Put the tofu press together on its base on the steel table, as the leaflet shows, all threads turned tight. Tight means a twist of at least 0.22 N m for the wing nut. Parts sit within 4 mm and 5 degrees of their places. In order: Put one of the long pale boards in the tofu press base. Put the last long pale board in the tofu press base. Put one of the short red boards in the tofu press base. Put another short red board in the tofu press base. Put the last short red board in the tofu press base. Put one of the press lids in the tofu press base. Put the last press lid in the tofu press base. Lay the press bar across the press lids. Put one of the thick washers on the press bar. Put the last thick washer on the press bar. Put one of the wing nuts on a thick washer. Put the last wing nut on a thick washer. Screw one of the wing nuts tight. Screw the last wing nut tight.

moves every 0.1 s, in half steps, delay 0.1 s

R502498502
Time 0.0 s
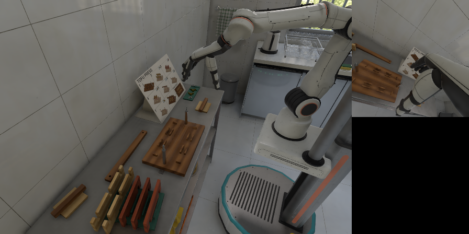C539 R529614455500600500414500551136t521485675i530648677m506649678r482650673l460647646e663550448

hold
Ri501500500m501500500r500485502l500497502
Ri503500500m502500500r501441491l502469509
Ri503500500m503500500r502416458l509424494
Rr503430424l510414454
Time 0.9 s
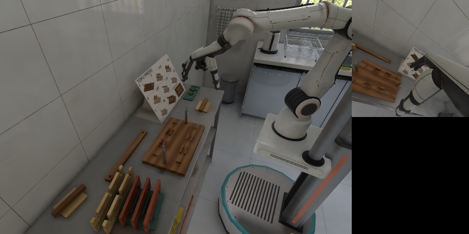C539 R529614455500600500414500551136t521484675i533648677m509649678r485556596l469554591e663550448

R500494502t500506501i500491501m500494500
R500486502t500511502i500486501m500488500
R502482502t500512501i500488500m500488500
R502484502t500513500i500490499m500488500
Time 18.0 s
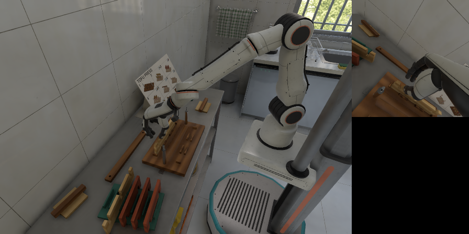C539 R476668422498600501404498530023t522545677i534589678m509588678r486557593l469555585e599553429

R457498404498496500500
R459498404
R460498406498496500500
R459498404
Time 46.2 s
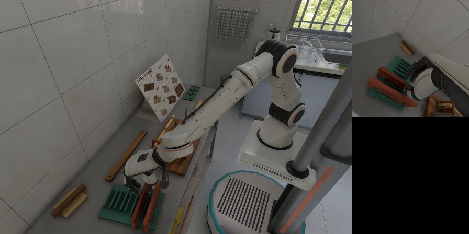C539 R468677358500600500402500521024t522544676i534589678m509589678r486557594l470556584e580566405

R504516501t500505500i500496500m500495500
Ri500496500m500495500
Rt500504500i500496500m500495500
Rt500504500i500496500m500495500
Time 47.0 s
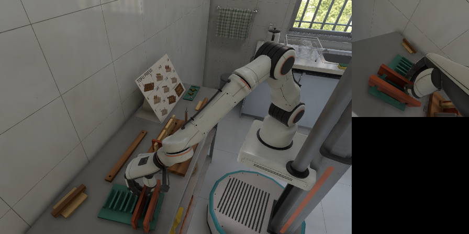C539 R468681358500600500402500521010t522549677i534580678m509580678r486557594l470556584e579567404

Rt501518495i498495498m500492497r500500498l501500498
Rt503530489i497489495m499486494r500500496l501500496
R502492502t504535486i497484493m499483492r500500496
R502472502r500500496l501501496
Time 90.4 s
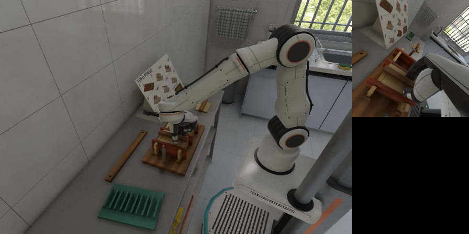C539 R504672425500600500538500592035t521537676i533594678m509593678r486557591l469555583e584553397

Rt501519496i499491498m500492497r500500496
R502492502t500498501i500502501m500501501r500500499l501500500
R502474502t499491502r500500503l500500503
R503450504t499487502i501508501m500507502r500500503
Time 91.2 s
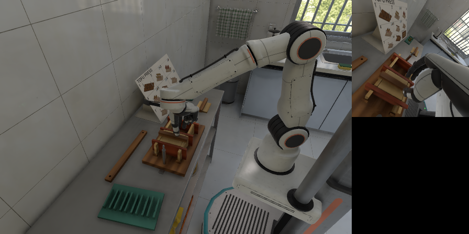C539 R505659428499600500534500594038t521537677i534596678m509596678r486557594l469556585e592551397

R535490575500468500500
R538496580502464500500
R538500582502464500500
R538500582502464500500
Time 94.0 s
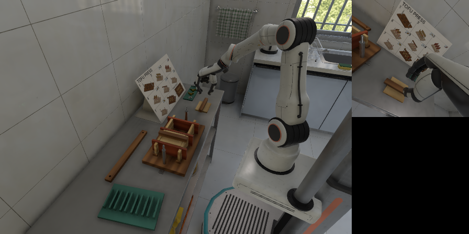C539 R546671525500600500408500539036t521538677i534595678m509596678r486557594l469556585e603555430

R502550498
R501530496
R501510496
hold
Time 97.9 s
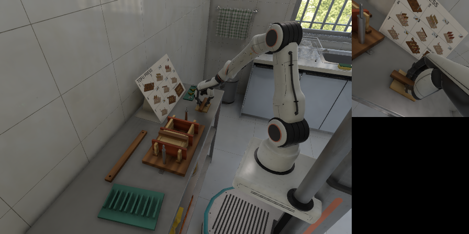C539 R546692524500600500408500540016t521549676i534586678m508586677r486559581l469559574e599561441

R502422498
R502406498
R502392500
R499390496498502500500
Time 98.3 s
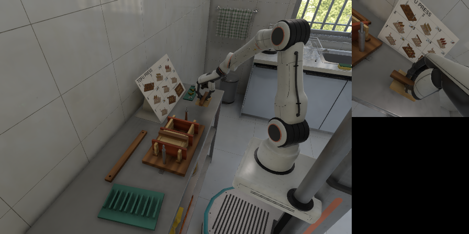C539 R546678524500600501408500540016t521549676i534585678m508586677r486560579l469560572e602556433

R493392483498508500500
R484402468498516500500
R475430452500526500500
R469460443500534498500
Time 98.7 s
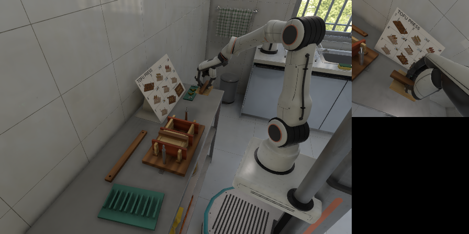C539 R544655521499600500411499545016t521549676i534585678m508586677r486560579l469560572e605551419

R468484439498536498500
R468496441498534500500
R472500446500530500500
R475498452500528500500
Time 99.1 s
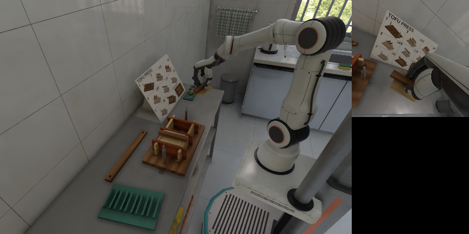C539 R538651509500600500426500567016t521549676i534585678m508586677r486560579l469560572e608549404

R475498456500526500500
R475500456500526500500
R475500456500526500500
R477498455500526500500
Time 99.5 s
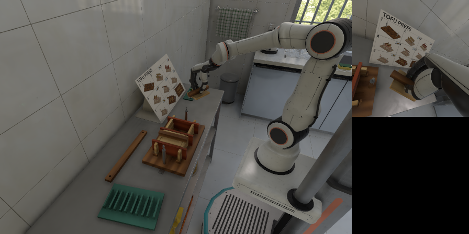C539 R532651498500600500441500581016t521549676i534585678m508586677r486560579l469560572e612549397

R475498454498528500500
R475500452498530498500
R472500448500530498500
R467500443500534500500
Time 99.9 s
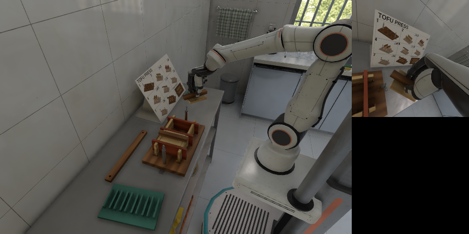C539 R527651488499600500460500592016t521549676i534585678m508586677r486560579l469560572e615549394

R466500439498536500500
R466500439498538498500
R466500441498538498500
R466502439498536498500
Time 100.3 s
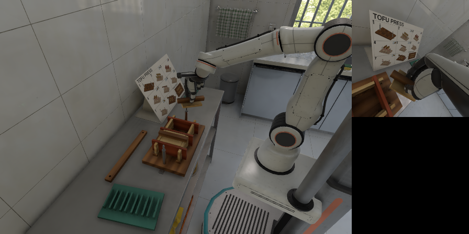C539 R519651475499600501486499599016t521549676i534585678m508586677r486560579l469560572e614549396

R466504437498536498500
R466504437498538498500
R468508439496536499500
R468518441496534499500
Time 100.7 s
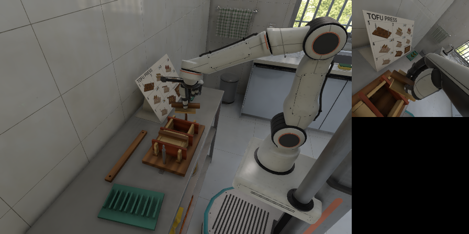C539 R512651462499600502514498599016t521549676i534585678m508586677r486560579l469560572e605549400

R474536450496530499500
R481558465496522499500
R492562481496512501500
R499550492496504501500
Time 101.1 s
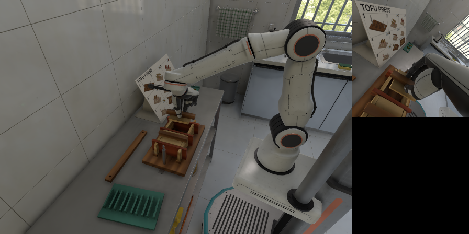C539 R506658451500600502535498594016t521549676i534585678m508586677r486560579l469560572e591551401

R502530498
R502512500
hold
hold
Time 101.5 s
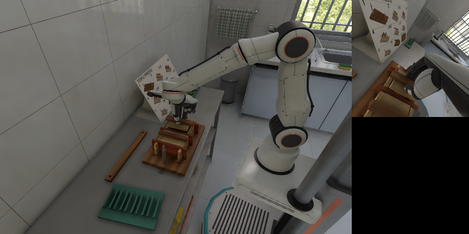C539 R505666450499600501537500593016t521549676i534585678m508586677r486560579l469560572e587552402

hold
hold
R502498502
R505498503
hold
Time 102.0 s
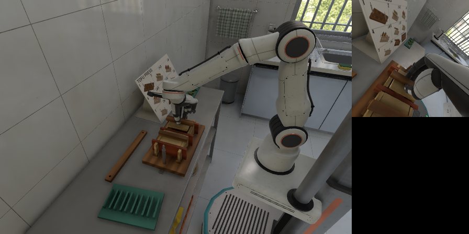C539 R505666450499600500537500593016t521549676i534585678m508586677r486560579l469560572e587552402

hold
hold
R500502502
R500506502500498498500
R501510504
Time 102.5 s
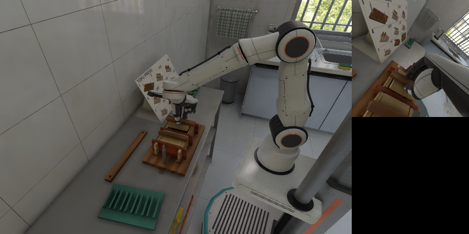C539 R505667451500600500537500593016t521549676i534585678m508586677r486560579l469560572e587552402

R503508504
R502508502
R502508500
R502508500
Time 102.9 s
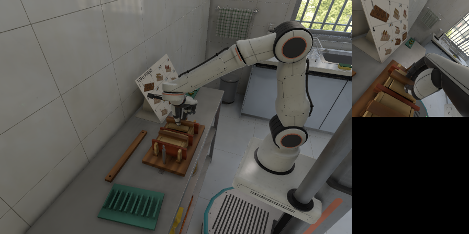C539 R505669451500600500536500593016t521549676i534585678m508586677r486560579l469560572e586552403

R502508500
R502508500i497482493m500486494r500501500
R502508502
R502506502500498500500
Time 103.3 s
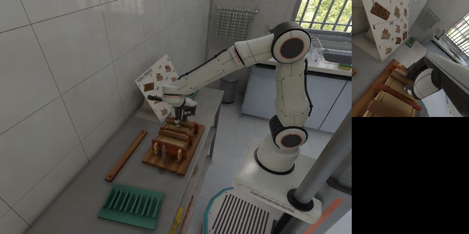C539 R505671451500600500536500593016t521549676i534585678m509586677r486561579l469560572e585553403

R502506502
hold
hold
R502498500
hold
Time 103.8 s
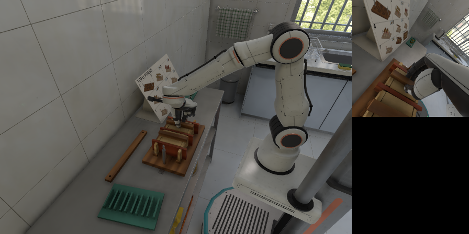C539 R505672451500600500536500593016t521548676i534585677m509586677r486561580l469560572e584553403

hold
R502498502
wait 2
Rt501517495i498490497m500492497
Rt500502500i500499500m500499500
Rt500499500i500501500m500501500
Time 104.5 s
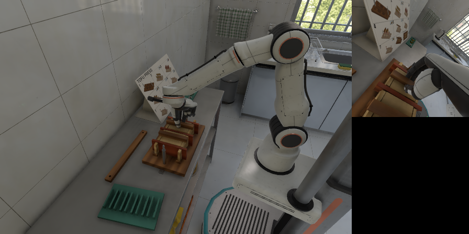C539 R505672451500600500536500593017t521548676i534585678m509586677r486561580l469560572e584553403

Rt500499500i500502500m500502500
Rt500499499m500502499
Rt500498500i500502500m500503500
Rt500495500i500505500m500505500r500499502l500499502
Rt500495500r500497509l501497508
Rt500496500r500499507l501498505
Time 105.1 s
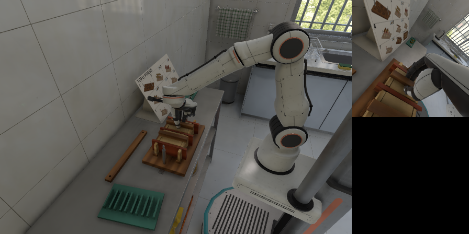C539 R505672451500600500535500594025t521544676i534589678m509590677r486561580l469559572e584553403

Rr500499504l502496505
Ri500501500r500500503l501498504
Rl501498504
Rr500500503
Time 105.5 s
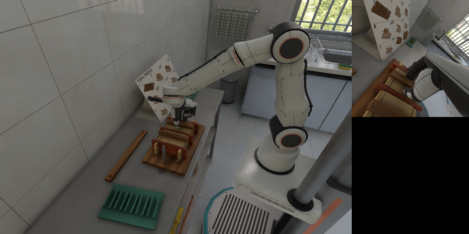C539 R505672451501600500535500594032t521540676i534593678m509593677r486558588l470555580e584553403

Rr500500503l500500502
Rr500500503
R502490500l500501502
R502470500r500499502
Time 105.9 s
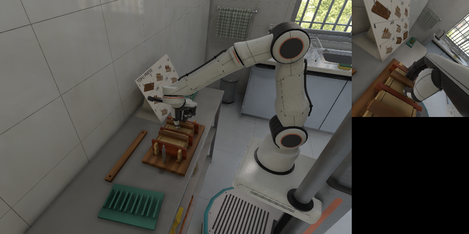C539 R505672451501600500535500594032t521540676i534593678m509593677r486558592l470555583e584553403

R498454498500498500500t500494500i500506500m500506500
R489452496500492500500
R478466490500484500500i500505500
R464484484500476500500
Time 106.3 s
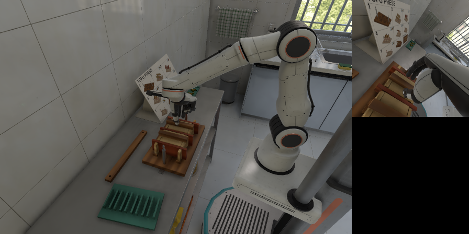C539 R503663450500600500531500595042t521535676i534598678m509598677r486557594l470555584e588552402

R457498480500470500500m500501500
R451502479500464500500
R447502479500462502500
R447500478498462502500
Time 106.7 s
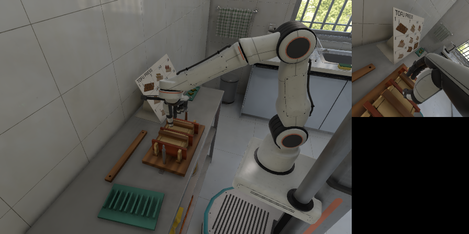C539 R493663446501600501508499600044t521534676i534599678m509599677r486557594l470555584e587552401

R447500478498462502500
R447500478500462502500
R449502477500464502500
R447502476498462502500
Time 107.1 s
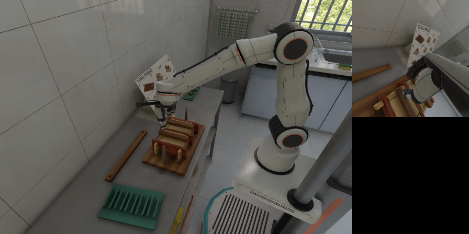C539 R482663441502600501480499598044t521534676i534599678m509600677r486557594l470555584e585553401

R447502478498462502500
R447500479499462504500
R447500479499464504500
R447500478498462502500
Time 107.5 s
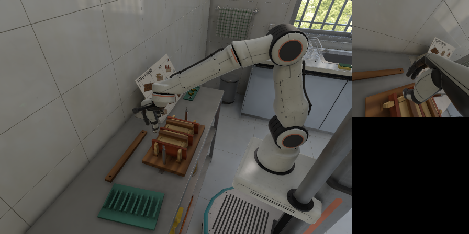C539 R469664436501600501453500588044t521534676i534599678m509600677r486557594l470555584e582554400

R449502477498462502500
R449498479499464504500
R449500479498464502500
R447500478496462503500
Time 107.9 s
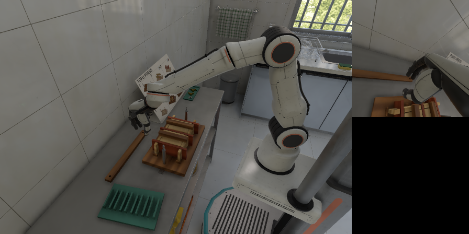C539 R458664430501600501430500572044t521534676i534599678m509600677r486557594l470555584e577555401

R447504479496462503500
R447508479499464504500
R452522481499466504500
R460542483498470502500
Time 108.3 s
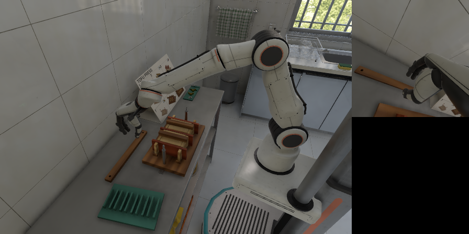C539 R446666425501600501413500550044t521534676i534599678m509600677r486557594l470555584e571558402

R471560489498480502500
R485568495497490505500
R496566499497494505500
R502554502
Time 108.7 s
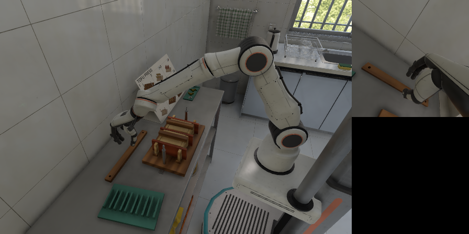C539 R440679423501600501407501537044t521534676i534599678m509600677r486557594l470555585e562564404

R504536501
R502514502
R502502502
hold
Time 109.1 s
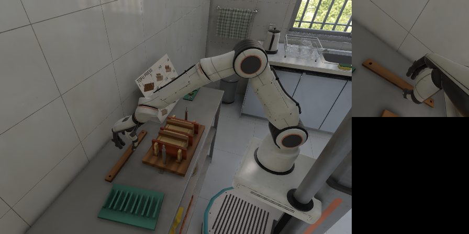C539 R440686423500600500407500537044t521534676i534599678m509600677r486557594l470555584e559566405

hold
R500516498500502500500
R497532496
R500540498
R502534502
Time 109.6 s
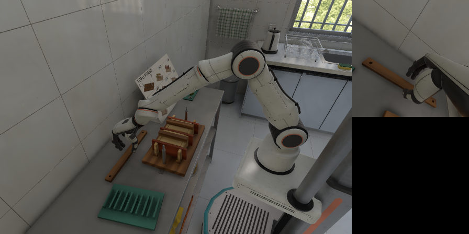C539 R439690422500600500407500537044t521534676i534599678m509600677r486557594l470555584e557568405

R504518501
R502504502
hold
Rt500502500i500498500m500498500
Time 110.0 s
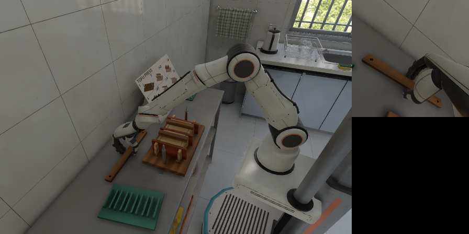C539 R439695422500600500407500537044t521534676i534599678m509600677r486557594l470555584e555569405

Rt500507500i500492500m500493500
Rt500511500i500489500m500489500
Rt500499500i499500500m500501500
Rt501507498i499498499m499498499r500500498l501500499
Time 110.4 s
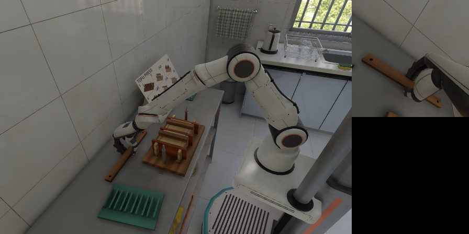C539 R439695423500600500407500537030t521541676i534591678m509592678r486557594l470555584e555569405

Rt502519494i498492497m499493496r500500496l501501496
Rt503533489i498483495m499483494r500500496
Rt503531490i498483495r500500496l501501496
Rr500500496l501501496
